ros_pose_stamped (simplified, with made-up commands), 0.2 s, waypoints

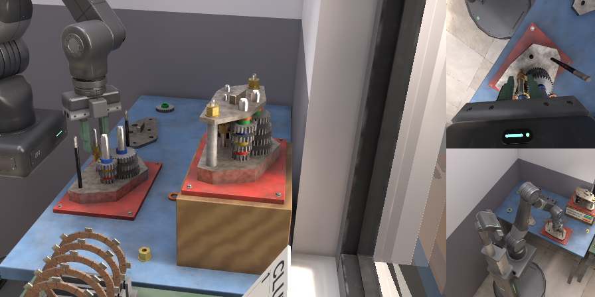R 370 -180 103, 0 0 -100, 74 68 0, 28. Base. Camera 748 -1104 566, -10 90 -44, 99 12 3
pose: {position: {x: 0.3705, y: -0.1803, z: 0.1025}, orientation: {x: 0.402, y: 0.915, z: 0.001, w: 0.001}}
gripper: {position: 0.0281}
base: {forward: 0.0000, left: 0.0000, turn_left: 0.000}

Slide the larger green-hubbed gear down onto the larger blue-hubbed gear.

pose: {position: {x: 0.3701, y: -0.1801, z: 0.1200}, orientation: {x: 0.402, y: 0.915, z: -0.005, w: 0.000}}
base: {forward: 0.0001, left: 0.0002, turn_left: -0.001}
